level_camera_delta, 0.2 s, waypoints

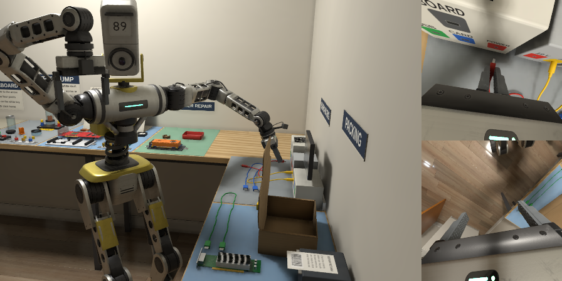R -334 168 967, 0 100 0, 77 0 64, 110. L 326 542 1630, 44 90 -8, -17 0 -98, 10. Base. Camera 596, 0 27 96, 100 -1 0

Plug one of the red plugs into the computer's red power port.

R500500500 L502500499500500500490
